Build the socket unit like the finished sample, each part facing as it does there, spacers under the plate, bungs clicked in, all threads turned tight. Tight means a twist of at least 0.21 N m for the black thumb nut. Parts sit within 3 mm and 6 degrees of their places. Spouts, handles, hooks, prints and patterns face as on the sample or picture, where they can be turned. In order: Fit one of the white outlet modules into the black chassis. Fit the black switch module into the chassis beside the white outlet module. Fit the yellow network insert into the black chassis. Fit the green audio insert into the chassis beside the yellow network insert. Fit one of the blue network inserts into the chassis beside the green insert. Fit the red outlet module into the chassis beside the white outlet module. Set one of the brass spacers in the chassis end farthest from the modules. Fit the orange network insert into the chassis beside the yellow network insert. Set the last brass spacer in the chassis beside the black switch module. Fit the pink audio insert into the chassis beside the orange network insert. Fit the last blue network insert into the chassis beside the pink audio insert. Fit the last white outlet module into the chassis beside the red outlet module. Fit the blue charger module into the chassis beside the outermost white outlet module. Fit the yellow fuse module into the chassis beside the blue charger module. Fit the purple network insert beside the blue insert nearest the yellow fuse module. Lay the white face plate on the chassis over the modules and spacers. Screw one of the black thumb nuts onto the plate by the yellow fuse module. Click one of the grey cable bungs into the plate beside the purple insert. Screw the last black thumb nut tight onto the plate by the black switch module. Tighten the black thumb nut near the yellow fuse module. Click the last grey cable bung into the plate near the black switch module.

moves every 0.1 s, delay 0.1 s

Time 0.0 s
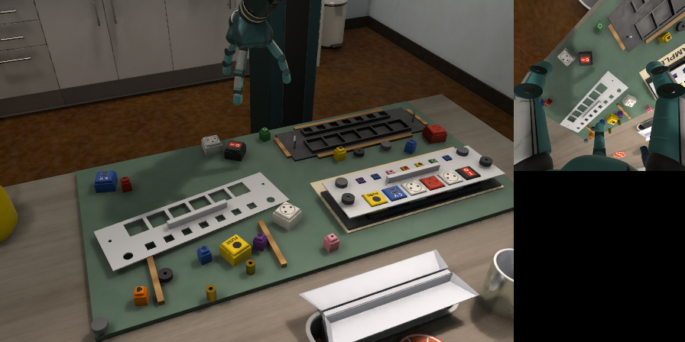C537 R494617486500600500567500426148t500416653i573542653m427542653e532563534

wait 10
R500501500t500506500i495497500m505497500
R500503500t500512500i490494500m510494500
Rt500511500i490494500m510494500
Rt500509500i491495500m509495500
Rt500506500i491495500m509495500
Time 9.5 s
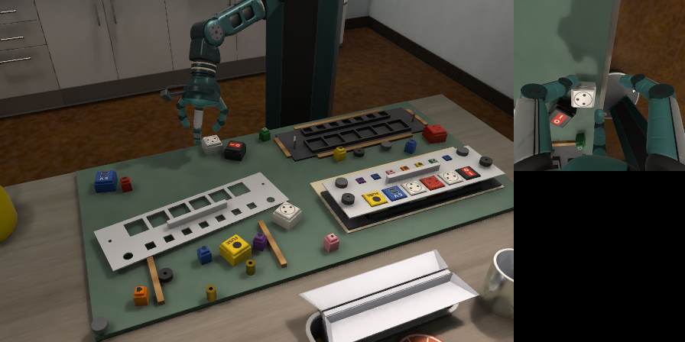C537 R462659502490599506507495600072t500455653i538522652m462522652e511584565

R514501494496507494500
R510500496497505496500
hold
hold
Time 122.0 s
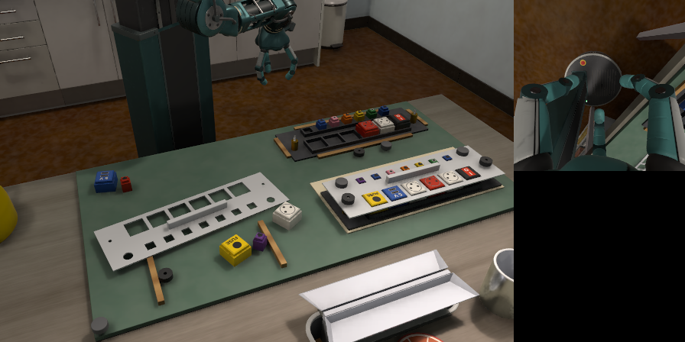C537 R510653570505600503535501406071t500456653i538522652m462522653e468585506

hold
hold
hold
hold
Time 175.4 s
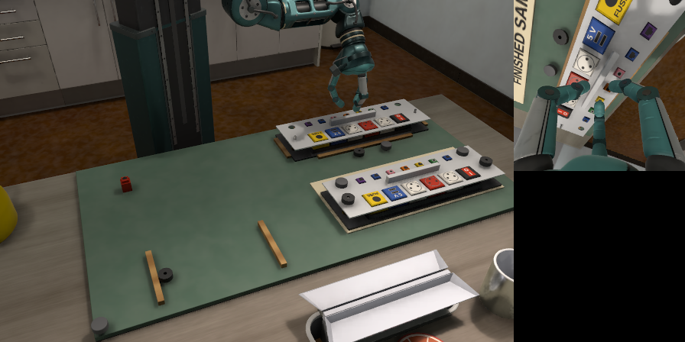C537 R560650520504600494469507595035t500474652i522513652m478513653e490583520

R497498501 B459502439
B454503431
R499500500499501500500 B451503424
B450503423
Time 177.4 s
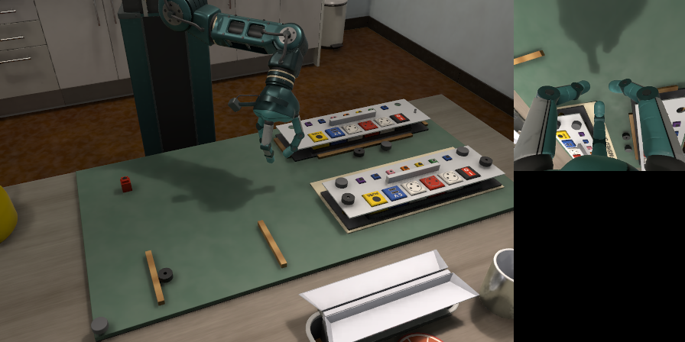C537 R506650459498600492544508589035t500474652i522513652m478513653e457583511

B551496432
B544497441
B534498455
B522499471
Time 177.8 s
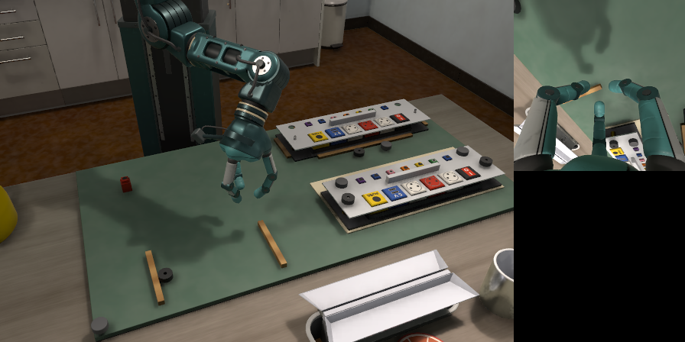C537 R490650427497600493560508580035t500474652i522513652m478513653e451583487

R501499503 B510499486
hold
hold
R501499502
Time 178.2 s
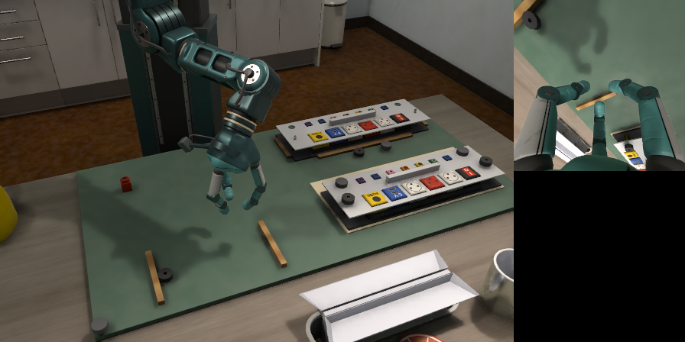C537 R486650422497600493563508577035t500474652i522513652m478513653e448583480

hold
hold
hold
hold
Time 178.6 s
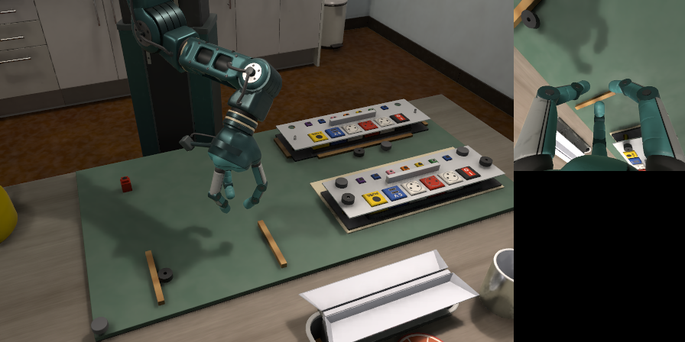C537 R487650422497600492563508577035t500474652i522513652m478513653e449583481

hold
R495497496500497500500 B500500500
R488495489500494500500
R475496477502487500500
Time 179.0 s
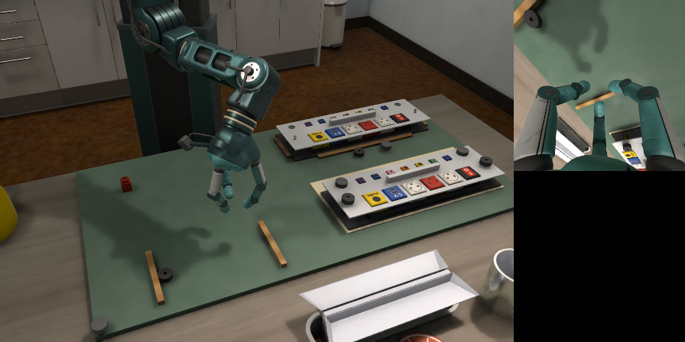C537 R486649421497600492561508579035t500474652i522513652m478513653e448583481

R463498466503480500500
R455500460504476500500
R455501459504475500500
R456507460503475499500
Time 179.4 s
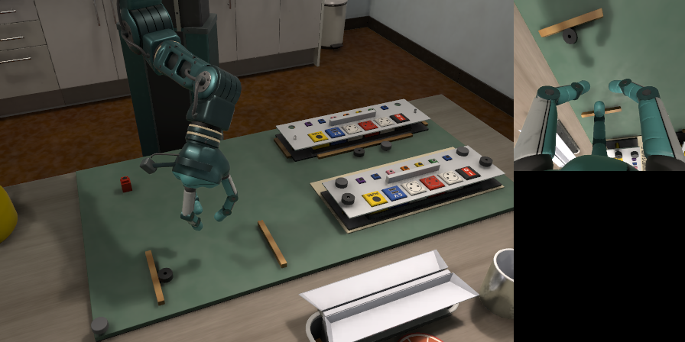C537 R471648408499600497537503593035t500474652i522513652m478513653e442584481

R459515462502477499500
R468527470501482499500
R479536480500488500500
R489533491
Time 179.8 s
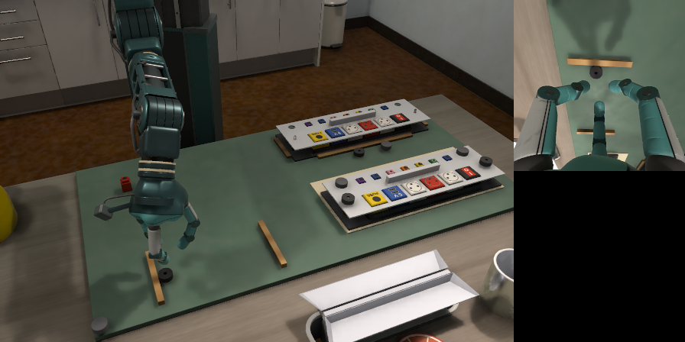C537 R456656394500600501509499600035t500474652i522513652m478513653e439583474

R496522497499498500500
R500511500
hold
hold
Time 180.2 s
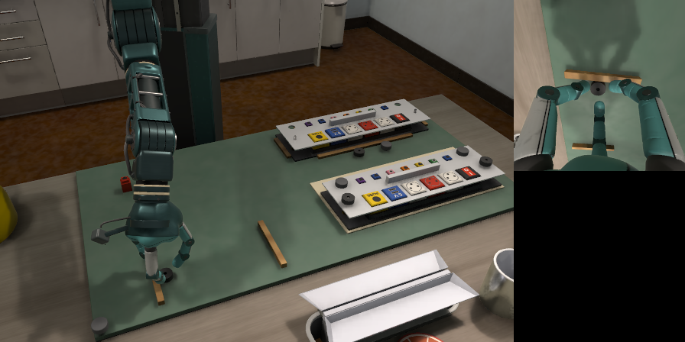C537 R454665393500600500505500600035t500474652i522513652m478513653e439582470

hold
hold
R505502501500506500500t500498500i501501500m498501500
R510504502500511501500
R508506501500509501500
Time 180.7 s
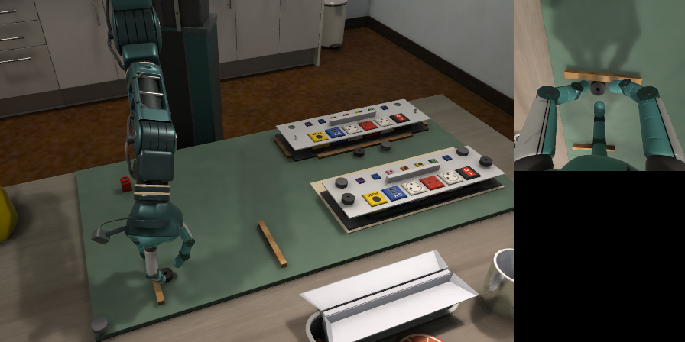C537 R454665393500600500508500600035t500474652i522513652m478513653e440582470

R503508501
R500508500
R500507500
hold
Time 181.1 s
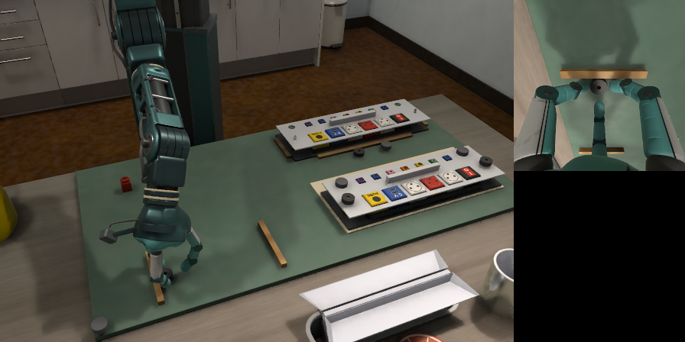C537 R457668393500600500516500599038t500472652i523513652m476514653e442581467

hold
hold
Rt500504500i497498500m504498500
R500501500t500503499i496498498m505497498
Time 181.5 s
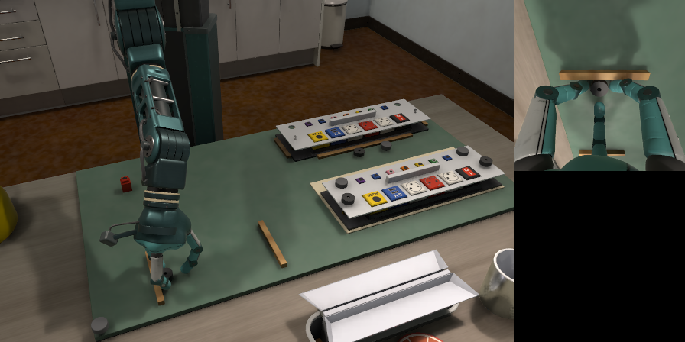C537 R457669393500600500516500599038t500472652i523513652m476514653e442581467

R501501500t500501500i498499500m502499500
R503500501t500501500i498499500m502499500
R504499502t500505499i494497498m505497498
R505500502t500507498i492495497m508495497
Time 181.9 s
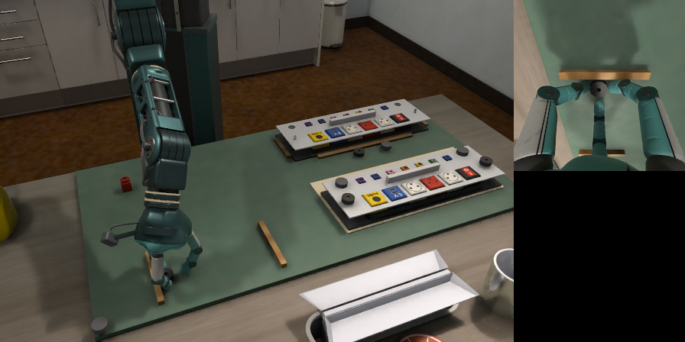C537 R457669393500600500516500599032t500475652i521512652m479512652e442581467

R504500501t500504499i494497498m505497498
R503500501t500505499i494497498m503498499
Ri495497498
Rt500504498i496497498m499500500
